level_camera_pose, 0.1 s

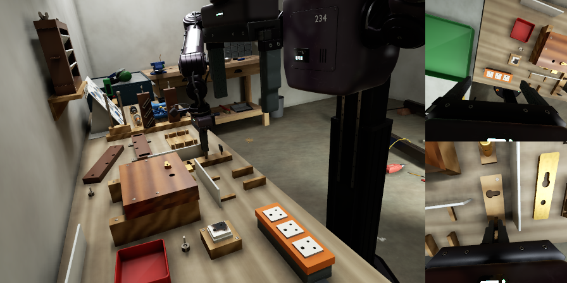R -69 381 909, 0 100 0, -31 0 95, 7. L 32 91 392, 0 100 0, -49 0 87, 110. Base. Camera 445, -4 37 93, 99 11 0
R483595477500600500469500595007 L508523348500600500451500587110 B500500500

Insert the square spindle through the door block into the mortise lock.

R483595477500600500469500595000
